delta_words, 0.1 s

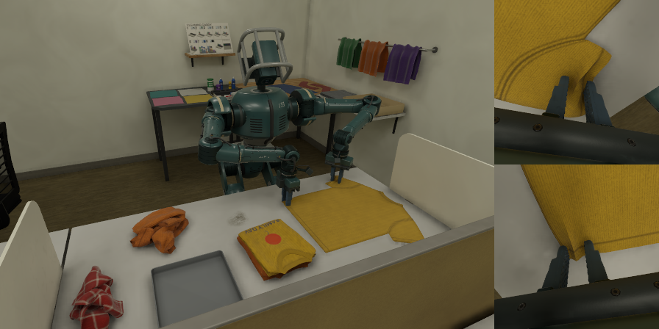R 158 692 1017, -1 100 -1, 37 0 -93, 22. L 408 692 1189, 0 100 1, -80 0 60, 23. Base. Camera 706, 0 46 89, 100 0 0

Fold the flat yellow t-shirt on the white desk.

R right 1 down 3 near 2 tipaway 0 close 5 L right 3 down 3 near 2 tipaway 0 close 4 B500500500
